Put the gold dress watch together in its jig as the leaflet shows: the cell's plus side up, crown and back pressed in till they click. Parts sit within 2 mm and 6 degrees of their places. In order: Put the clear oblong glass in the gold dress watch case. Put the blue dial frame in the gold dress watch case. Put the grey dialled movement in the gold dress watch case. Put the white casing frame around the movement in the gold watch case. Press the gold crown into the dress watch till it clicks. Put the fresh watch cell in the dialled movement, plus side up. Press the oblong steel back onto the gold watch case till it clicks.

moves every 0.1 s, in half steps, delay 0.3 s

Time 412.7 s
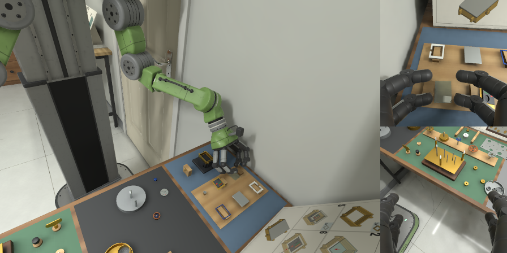C538 R361599298562574473465495406126t518426647i518574647m482574647r482426647e376563369 L555625357548567443424500435030t518523631i518478630m482478630r482522630e460575432

L498522504
L498518504
R499498502 L498510504
L499504502
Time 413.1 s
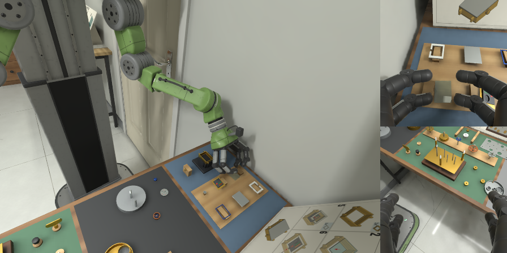C538 R361599298562574473465495406126t518426647i518574647m482574647r482426647e376563369 L555626356548567443424500435030t518523631i518478630m482478630r482522630e460575432

hold
Lm500500501
Lt500496500i500502501m500502501r500498501
Lt500494500i500505501m500504501r500496501
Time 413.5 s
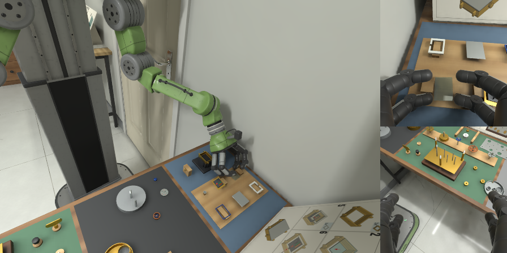C538 R361599298562574473465495406126t518426647i518574647m482574647r482426647e376563369 L555629357548567443424500435030t518523631i518478630m482478630r482522630e460575432

Li500505500m500505500r500495500
Lt500499500i500502500m500502500r500498500
Lt500500499i500503498m500503499r500497499
Lt500499498i500505497m500505498r500495498
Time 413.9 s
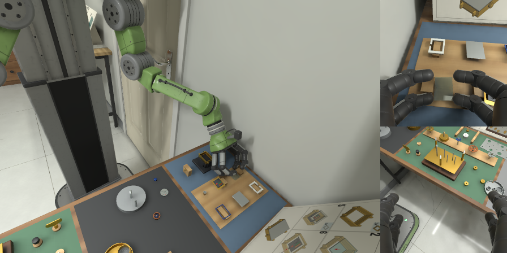C538 R361599298562574473465495406126t518426647i518574647m482574647r482426647e376563369 L555629357548567443424500435022t518519631i518480631m482479631r482520631e460575432

hold
Lt500498499m500506498r500494498
hold
Li500501500
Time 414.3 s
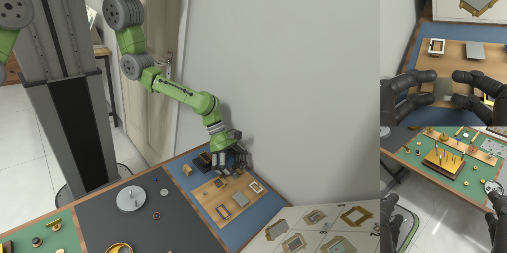C538 R361599298562574473465495406126t518426647i518574647m482574647r482426647e376563369 L555629357548567443424500435017t518517629i518485629m482481630r482519630e461575432

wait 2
L499498502m500505498r500495498
L499490502
L491474505
L479460509503500499500
L454452517513504501500
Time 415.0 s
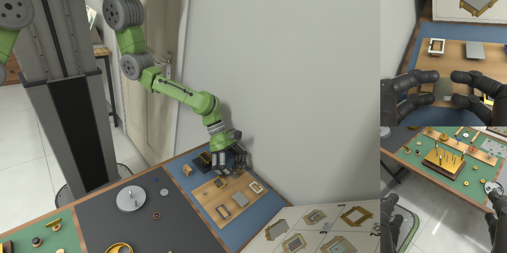C538 R361599298562574473465495406126t518426647i518574647m482574647r482426647e376563369 L555629357548567443424500435013t518516629i518487628m482481630r482519630e460575432

L430450527521508502500
L415462531526508505500
L418478530526508505500
L438494524520508504500
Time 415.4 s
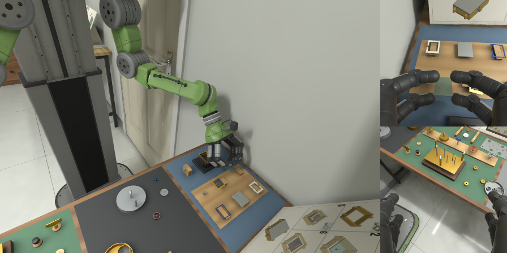C538 R361599298562574473465495406126t518426647i518574647m482574647r482426647e376563369 L548620360547571447422504437013t518516629i518487628m482481630r482519630e456575435

L461506516512504503500
L481508509
hold
hold
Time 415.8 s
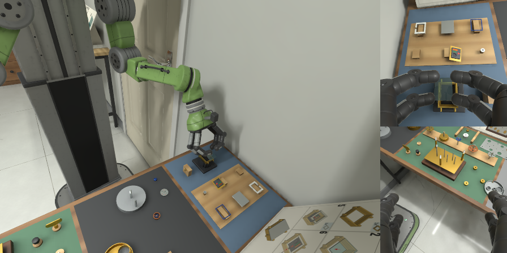C538 R361599298562574473465495406126t518426647i518574647m482574647r482426647e376563369 L532616366542580457419512443013t518516629i518487628m482481630r482519630e447574441

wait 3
L499504502498502499500
L499508502494502498500
L498508504
L498506504
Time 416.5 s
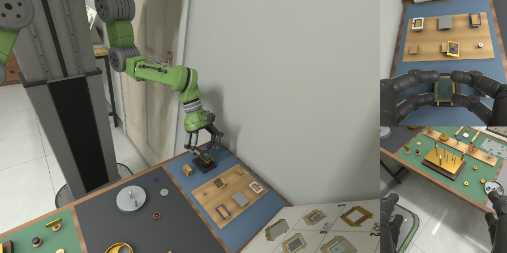C538 R361599298562574473465495406126t518426647i518574647m482574647r482426647e376563369 L531617366542580458419512443013t518516629i518487628m482481630r482519630e446574443

L497504501
L496502498
L500502500498498506500
L502502501495496513500
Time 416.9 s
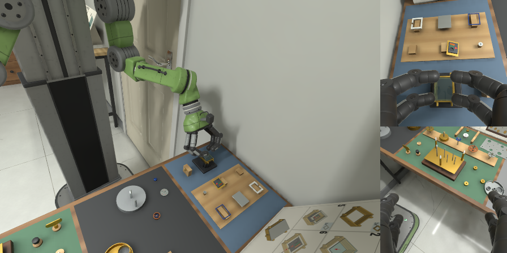C538 R361599298562574473465495406126t518426647i518574647m482574647r482426647e376563369 L531619366542579455418512443013t518516629i518487628m482481630r482519630e445574443

L504502502492496514500
L503502503493498512500
L503502503497498507500m500506498
L502504501500498504500
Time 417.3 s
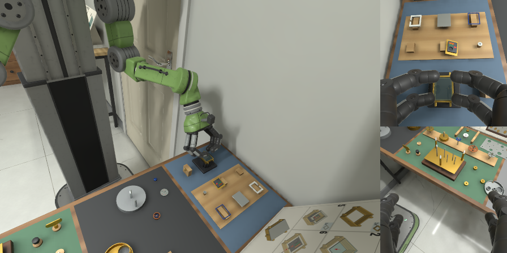C538 R361599298562574473465495406126t518426647i518574647m482574647r482426647e376563369 L530620366539580455419507442013t518516629i518487628m482481630r482519630e446574443

L503504499501500503500
hold
Lt500503501i500497501m500503498r500497498
Lt500507501i500492502m500498499r500502499
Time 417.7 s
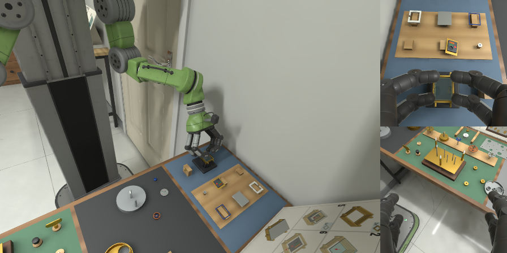C538 R361599298562574473465495406126t518426647i518574647m482574647r482426647e376563369 L531621366535581453420500440013t518516629i518487628m482481631r482519630e447574441

Lt500509502i500489502m500494500r500506500
Li500490501
Li500494501
hold
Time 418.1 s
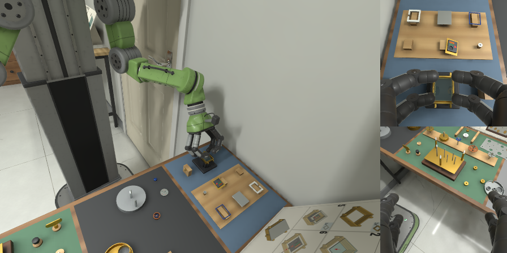C538 R361599298562574473465495406126t518426647i518574647m482574647r482426647e376563369 L531621366534581453420500441018t518519630i518484629m482481630r482519630e447574441

hold
hold
L500494500e501506498
L500488500e503506499
L499484502e501502498
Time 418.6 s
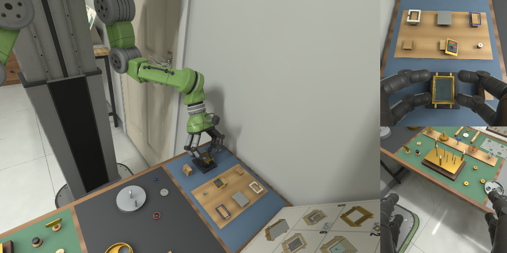C538 R361599298562574473465495406126t518426647i518574647m482574647r482426647e376563369 L531621366535581453420500441034t518525631i518475631m482475631r482525630e447574441

L499484502e501498498
L499490502e501498498
Le501500498
hold
